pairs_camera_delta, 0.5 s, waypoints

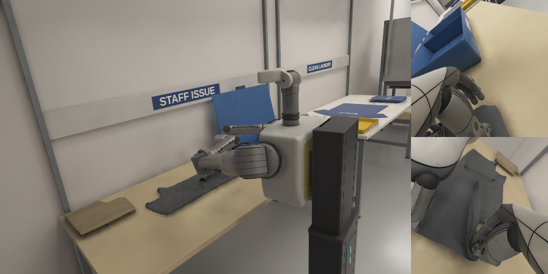R 117 189 1796, 16 93 33, -82 31 -48, 0, tips 18 48 132, 25 60 135, 7 59 135, -11 54 131. L 193 200 1674, 5 97 24, -69 21 -69, 44, tips 14 -21 134, 25 -81 135, 7 -81 135, -11 -82 131. Base. Camera 1549, -11 -95 -29

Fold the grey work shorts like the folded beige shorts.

R: position x=+0 y=+0 z=+0 thumb thumb_x=+2 thumb_y=+21 thumb_z=-10 index index_x=-2 index_y=-14 index_z=-6 middle middle_x=-1 middle_y=-6 middle_z=-3 ring ring_x=+0 ring_y=+0 ring_z=+0 | L: position x=+8 y=+21 z=+11 grip=-1 thumb thumb_x=+0 thumb_y=+0 thumb_z=+0 index index_x=+0 index_y=+1 index_z=+0 middle middle_x=+0 middle_y=+0 middle_z=+0 ring ring_x=+0 ring_y=+1 ring_z=+0 | base forward=+0 left=+0 turn_left=+0.0
